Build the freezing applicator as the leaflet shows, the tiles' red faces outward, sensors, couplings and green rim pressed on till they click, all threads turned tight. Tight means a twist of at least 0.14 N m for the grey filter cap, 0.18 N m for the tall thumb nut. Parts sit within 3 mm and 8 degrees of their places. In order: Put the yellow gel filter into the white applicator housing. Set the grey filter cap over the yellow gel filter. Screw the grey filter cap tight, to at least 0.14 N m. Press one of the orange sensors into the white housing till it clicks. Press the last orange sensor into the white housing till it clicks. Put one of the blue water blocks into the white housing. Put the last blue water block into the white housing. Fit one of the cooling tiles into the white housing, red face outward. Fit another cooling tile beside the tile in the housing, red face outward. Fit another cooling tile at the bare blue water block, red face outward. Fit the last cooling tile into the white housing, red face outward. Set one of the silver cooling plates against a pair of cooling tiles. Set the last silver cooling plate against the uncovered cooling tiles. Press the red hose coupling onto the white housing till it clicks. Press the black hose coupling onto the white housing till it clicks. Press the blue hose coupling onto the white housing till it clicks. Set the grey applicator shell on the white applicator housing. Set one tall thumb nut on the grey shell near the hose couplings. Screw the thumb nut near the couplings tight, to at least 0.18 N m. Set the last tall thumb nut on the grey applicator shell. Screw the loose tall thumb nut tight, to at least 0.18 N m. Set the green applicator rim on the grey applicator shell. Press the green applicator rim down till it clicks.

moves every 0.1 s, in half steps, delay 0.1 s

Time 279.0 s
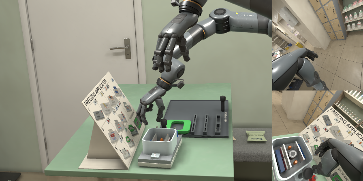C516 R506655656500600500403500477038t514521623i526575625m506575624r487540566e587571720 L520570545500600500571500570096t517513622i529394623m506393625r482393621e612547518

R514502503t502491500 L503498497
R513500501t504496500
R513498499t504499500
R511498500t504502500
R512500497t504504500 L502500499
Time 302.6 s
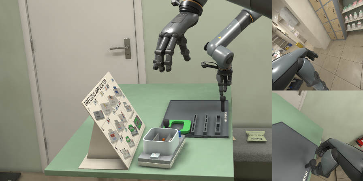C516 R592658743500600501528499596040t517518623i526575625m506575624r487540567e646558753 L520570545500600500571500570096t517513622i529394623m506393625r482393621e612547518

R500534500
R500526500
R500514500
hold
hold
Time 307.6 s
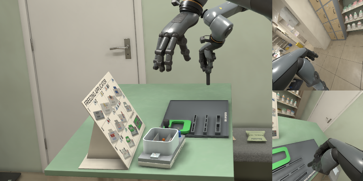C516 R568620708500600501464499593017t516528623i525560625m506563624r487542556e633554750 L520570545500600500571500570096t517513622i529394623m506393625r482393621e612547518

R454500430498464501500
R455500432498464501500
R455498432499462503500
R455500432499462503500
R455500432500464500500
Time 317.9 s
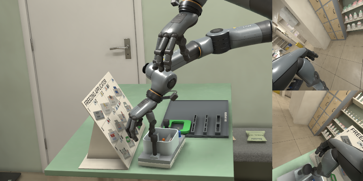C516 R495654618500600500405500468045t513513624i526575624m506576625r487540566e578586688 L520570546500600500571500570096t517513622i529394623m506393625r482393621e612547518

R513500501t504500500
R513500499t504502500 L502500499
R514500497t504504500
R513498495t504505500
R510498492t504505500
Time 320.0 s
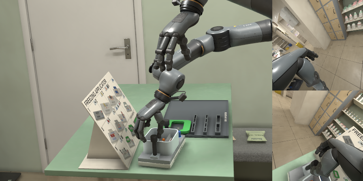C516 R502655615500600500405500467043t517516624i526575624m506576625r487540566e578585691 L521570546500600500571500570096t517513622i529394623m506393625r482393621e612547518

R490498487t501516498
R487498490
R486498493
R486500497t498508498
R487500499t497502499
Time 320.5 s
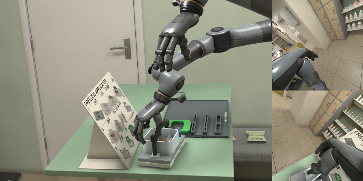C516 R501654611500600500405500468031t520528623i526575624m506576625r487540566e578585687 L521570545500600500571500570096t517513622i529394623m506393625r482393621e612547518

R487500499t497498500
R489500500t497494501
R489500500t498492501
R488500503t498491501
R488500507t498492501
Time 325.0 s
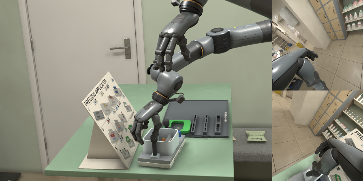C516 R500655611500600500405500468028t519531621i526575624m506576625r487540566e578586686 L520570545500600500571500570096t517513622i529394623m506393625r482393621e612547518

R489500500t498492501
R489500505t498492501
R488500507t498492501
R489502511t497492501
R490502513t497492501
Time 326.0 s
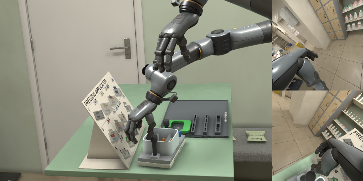C516 R494654613500600500405500468036t518523623i526575624m506576625r487540566e578587684 L520570545500600500571500570096t517513622i529394623m506393625r482393621e612547518

R507504517t497488500
R512502513t498488500
R513502510t500489500
R515500505t502491500
R513498501t503496500 L503498497
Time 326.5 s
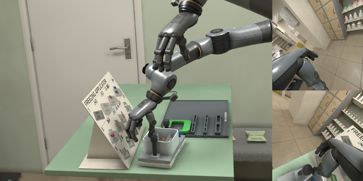C516 R495655617500600500405500468045t512514623i526575624m506576625r487540566e578587688 L520570546500600500571500570096t517513622i529394623m506393625r482393621e612547518

R512498502t504500501
R511500500t504503501
R513500499t504504501
R514500497t504505500
R512500493t504504500
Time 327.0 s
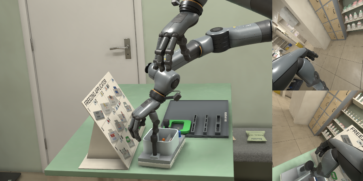C516 R498655618499600500405500468046t514513624i526575624m506576625r487540566e578586691 L520570545500600500571500570096t517513622i529394623m506393625r482393621e612547518

R511498489t504505500
R510498487t505505500
R509498485
R507498484t505506499
R503498486t505507499 L499502498
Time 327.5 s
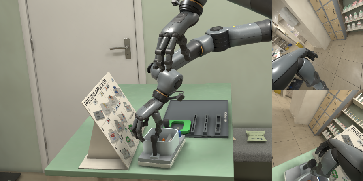C516 R501655617500600501405500468045t515514624i526575624m506576625r487540566e578585692 L521570545500600500571500570096t517513622i529394623m506393625r482393621e612547518

R500498489t505509499
Rt504510499
Rt504511499
R497498497t503512499 L498500501
Rt502513499
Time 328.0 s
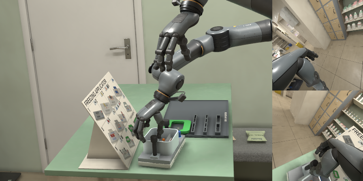C516 R502655616500600501405500467045t518514624i526575624m506576625r487540566e578585691 L521570545500600500571500570096t517513622i529394623m506393625r482393621e612547518

R495498498t502513499
Rt501514499
R494498496
R494498492t501515498
R495498487t501515498
R494498485t502516498
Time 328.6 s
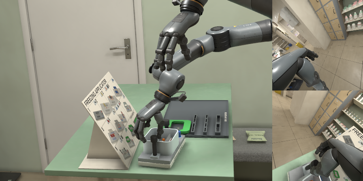C516 R502655615500600501405500467044t517515624i526575624m506576625r487540566e578585691 L521570545500600500571500570096t517513622i529394623m506393625r482393621e612547518

R492498486
R489498489t501516497
R488498492
R485500495t498511497
R486500497t497504499
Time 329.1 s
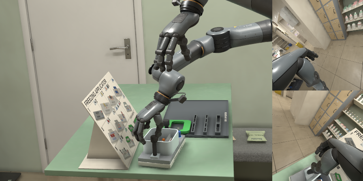C516 R501655611500600500405500468030t520529622i526575624m506576625r487540566e578585688 L521570545500600500571500570096t517513622i529394623m506393625r482393621e612547518

R488500498t497499500
R488500498t497495501
R487500501t497493501
R489500500t497492502
R487500505t497491502
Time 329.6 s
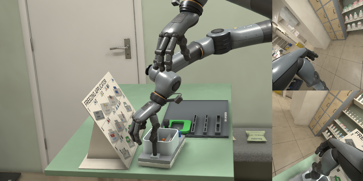C516 R498655610500600500405500468032t518527622i526575624m506576625r487540566e578586684 L521570545500600500571500570096t517513622i529394623m506393625r482393621e612547518

R489502509t497491501
R490502513t497492501
R491502515t497492500
R492502516t496492500
R497502519t496492500
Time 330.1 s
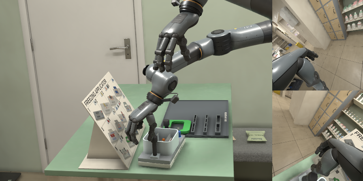C516 R495654611500600500405500468037t518522623i526575624m506576625r487540566e578587683 L520570545500600500571500570096t517513622i529394623m506393625r482393621e612547518

R499502520t495491500
R501504519
R505504517t495489501
R509504516t497488501
R512502513t499488501
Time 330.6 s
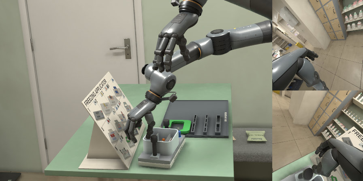C516 R494654616499600500405500468038t514521623i526575624m506576625r487540566e578587685 L520570545500600500571500570096t517513622i529394623m506393625r482393621e612547518

R513502510
R512500504t502493500 L503500497
R513500501t503497500 L503500497
R513500501t504500500
R513500501t504502500
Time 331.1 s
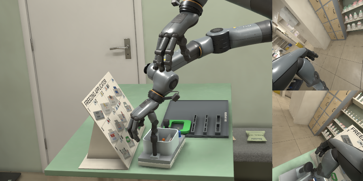C516 R497655618499600500405500468048t513511624i526575624m506576625r487540566e578586689 L520570545500600500571500570096t517513622i529394623m506393625r482393621e612547518

R513498499t504504500
R511498495t504505500
R512498493t504505500
R511498489t504505500
R508498488t505506500
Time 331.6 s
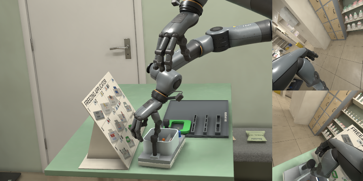C516 R500655618500600500405500468045t515514623i526575624m506576625r487540566e578585692 L520570545500600500571500570096t517513622i529394623m506393625r482393621e612547518

R507498486t505506500
R505498485t505507500
R503498486t505508500 L499500498
Rt505510500
Rt504511500
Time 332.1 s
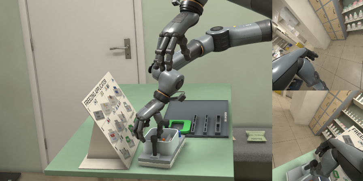C516 R502655616500600500405500467045t517513624i526575624m506576625r487540566e578585691 L521570545500600500571500570096t517513622i529394623m506393625r482393621e612547518

Rt503512499
R496500500t502512499 L498502501
Rt501513498
Rt501513498
R494500496t500514498
R494500492
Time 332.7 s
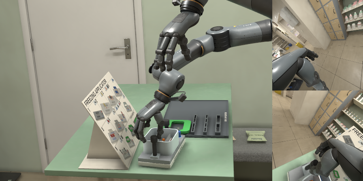C516 R502655615500600500405500467043t519515624i526575624m506576625r487540566e578585691 L521570545500600500571500570096t517513622i529394623m506393625r482393621e612547518

R495498487t500514498
R493498488t501515498
R491500489
R489498489
R486498493
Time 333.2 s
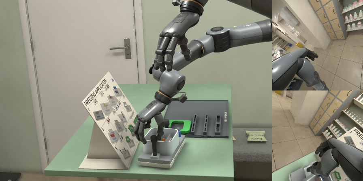C516 R502655613500600500405500468041t519518624i526575624m506576625r487540566e578585689 L521570545500600500571500570096t517513622i529394623m506393625r482393621e612547518

R485500495t498510498 L496500502
R486502497t497504499
R487500499t496500499
R487500501t497496500
R488500503t497494501
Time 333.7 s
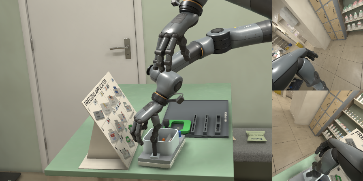C516 R499655610500600500405500468028t518530622i526575624m506576625r487540566e578586685 L520570545500600500571500570096t517513622i529394623m506393625r482393621e612547518

R488500503t498492501
R487500505t498492501
R489502509t498492501
R492502512t498492501
R493502514t497492501
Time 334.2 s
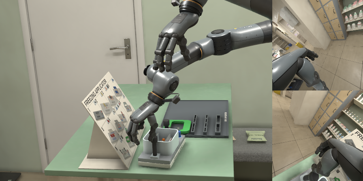C516 R496655611500600500405500468035t517523623i526575624m506576625r487540566e578587683 L520570545500600500571500570096t517513622i529394623m506393625r482393621e612547518

R493502516t496492501
R497504519t496492501
R499504520t496491500
R501504519t495490500
R506504519t495488500
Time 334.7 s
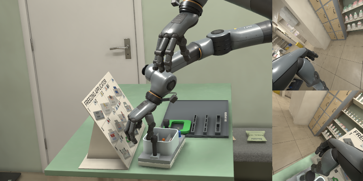C516 R494654613500600500405500468036t518523623i526575624m506576625r487540566e578587684 L520570545500600500571500570096t517513622i529394623m506393625r482393621e612547518

R509504516
R513502512t499488501
R514502507t501490501
R512500504t503494501 L504498498
R513500501 L503500497
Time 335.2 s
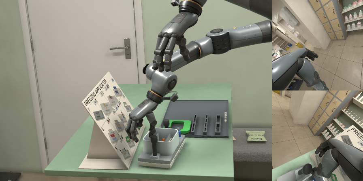C516 R496655618500600500405500468046t513513624i526575624m506576625r487540566e578587688 L520570546500600500571500570096t517513622i529394623m506393625r482393621e612547518

R513498501t504500500
R513498499t504503500
R512498497t504504500
R511498495t504505500
R510498494t504506500
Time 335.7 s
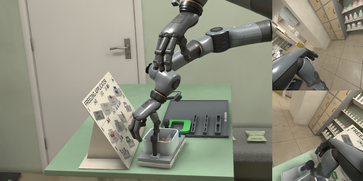C516 R499655618499600500405500468047t515512624i526575624m506576625r487540566e578586691 L520570545500600500571500570096t517513622i529394623m506393625r482393621e612547518

R509498490t504506500
R507498486t505506500
R507498484t505507500
R507498484
Rt505509500 L499500498
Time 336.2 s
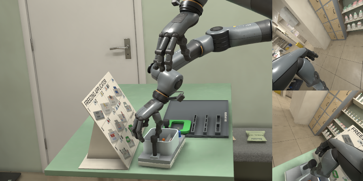C516 R501655617500600500405500468045t515514624i526575624m506576625r487540566e578585691 L521570545500600500571500570096t517513622i529394623m506393625r482393621e612547518

Rt505510499
Rt504511499
Rt503512499
Rt503512499 L498502501
Rt502513498
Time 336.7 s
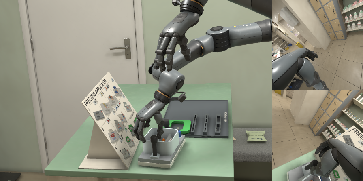C516 R502655616500600500405500467045t518514624i526575624m506576625r487540566e578585691 L521570545500600500571500570096t517513622i529394623m506393625r482393621e612547518

R499500498500492500500t500505499i500497500m500495499 L497502499
R514502503500466500500t499502499i500496500m500494499
R525502507498450501500t499501500i500496500m500495500
R516502508498466501500t499503500i500500501m500499500
Rt500510499i500497500m500498499r500500499
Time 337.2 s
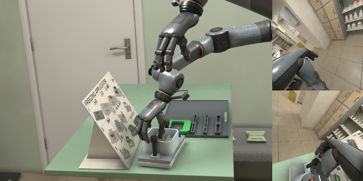C516 R505656616500600500414500448037t518517623i526571624m506570624r487540566e579587696 L520570545500600500571500570096t517513622i529394623m506393625r482393621e612547518

Rt499503500i500498500m500499500r500500501
Rt500501500m500501500r500500501
R501500497t500505499i500496499m500497499r500500499
Rt500502500i500499500m500499500r500499500
Rt500503500i500496500m500496500r500499500
